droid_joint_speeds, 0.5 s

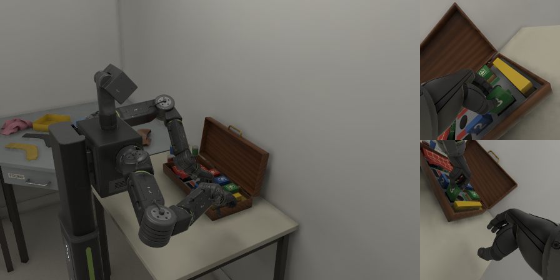R joints 102 110 -118 139 66 -34 12, 371 -317 147, 19 9 -98, 89 41 21, 43, tips 12 12 104, 18 67 105, 3 68 105, -11 68 102, -24 69 92. L joints 99 -1 -119 108 49 -73 117, 441 -96 92, 5 -1 -100, -99 11 -5, 9, tips 12 -30 103, 17 -51 105, 4 -51 105, -11 -51 103, -23 -49 92. Torso joints 715. Base. Camera -394 -1358 1048, 50 75 -42, 84 -55 2

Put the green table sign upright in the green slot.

[0.00, 0.00, 0.00, 0.00, 0.00, 0.00, 0.00, 0.46, 0.000, 0.000, 0.000, 0.000, 0.000, 0.000, 0.000, 0.000, 0.000, 0.000, 0.000, 0.000, 0.000, 0.000, 0.000, -0.05, -0.01, -0.03, -0.03, -0.05, 0.01, 0.02, 1.00, 0.000, 0.000, 0.000, 0.000, 0.000, 0.000, 0.000, 0.000, 0.000, 0.000, 0.000, 0.000, 0.000, 0.000, 0.000, 0.000, 0.000, 0.000, 0.000]
